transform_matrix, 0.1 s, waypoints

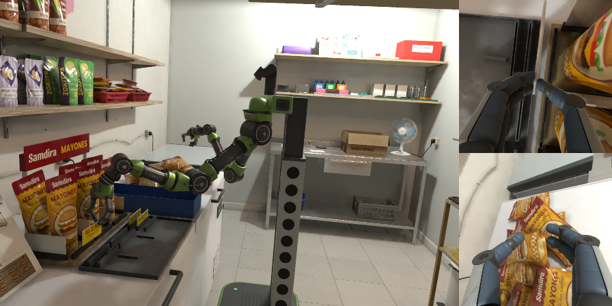R 588 -524 1104, 49 -60 -63, -87 -26 -43, 34, tips 0 -26 146, 12 25 146, -12 25 146. L 635 701 957, -10 40 -91, 99 4 -10, 0, tips 0 8 144, 12 -7 146, -12 -7 146. Base. Camera 14 1954 1477, 11 -98 -17, -99 -12 6
right matrix: -0.096 -0.868 0.488 0.588 -0.754 -0.257 -0.605 -0.524 0.650 -0.426 -0.629 1.104; gripper: 0.034; thumb: 0.000 -0.026 0.146; index: 0.012 0.025 0.146; middle: -0.012 0.025 0.146
left matrix: 0.001 0.995 -0.104 0.635 0.916 0.040 0.399 0.701 0.401 -0.096 -0.911 0.957; gripper: 0.000; thumb: 0.000 0.008 0.144; index: 0.012 -0.007 0.146; middle: -0.012 -0.007 0.146
base: 0.000 0.000 0.000

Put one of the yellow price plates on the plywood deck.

right matrix: -0.095 -0.870 0.484 0.588 -0.754 -0.254 -0.605 -0.524 0.649 -0.422 -0.632 1.104; thumb: 0.000 -0.027 0.145; middle: -0.012 0.026 0.146
left matrix: 0.002 0.995 -0.104 0.666 0.912 0.041 0.409 0.709 0.411 -0.096 -0.907 0.938; thumb: 0.000 -0.011 0.133; index: 0.012 0.010 0.138; middle: -0.012 0.009 0.138
base: 0.000 0.001 0.000
